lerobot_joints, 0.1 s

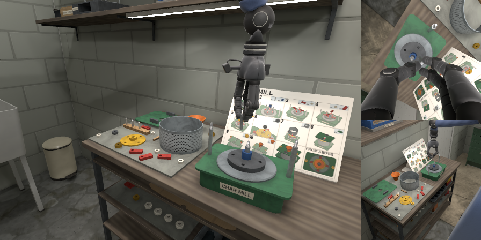R joints 115 41 -127 79 -73 22 75, 893 -439 234, 1 2 -100, 64 76 2, 0, tips 0 -10 176, 15 12 178, -15 5 175. Torso joints 734. Base. Camera 351 -758 433, 61 71 -35, 76 -65 1
{"j1.pos": 114.9, "j2.pos": 40.9, "j3.pos": -127.1, "j4.pos": 78.6, "j5.pos": -72.6, "j6.pos": 22.5, "j7.pos": 75.4, "grip.pos": 0, "thumb_x.pos": 0.0, "thumb_y.pos": -10.1, "thumb_z.pos": 175.9, "index_x.pos": 15.2, "index_y.pos": 12.4, "index_z.pos": 178.4, "middle_x.pos": -15.2, "middle_y.pos": 5.2, "middle_z.pos": 175.4, "t1.pos": 734.3, "forward.pos": 0.0, "left.pos": 0.0, "turn_left.pos": 0.0}

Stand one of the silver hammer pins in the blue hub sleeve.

{"j1.pos": 113.7, "j2.pos": 42.6, "j3.pos": -126.9, "j4.pos": 75.6, "j5.pos": -72.9, "j6.pos": 22.5, "j7.pos": 71.1, "grip.pos": 0, "thumb_x.pos": 0.0, "thumb_y.pos": -3.1, "thumb_z.pos": 172.6, "index_x.pos": 15.2, "index_y.pos": 1.6, "index_z.pos": 174.3, "middle_x.pos": -15.2, "middle_y.pos": 4.2, "middle_z.pos": 174.9, "t1.pos": 733.3, "forward.pos": 0.0, "left.pos": 0.0, "turn_left.pos": 0.0}
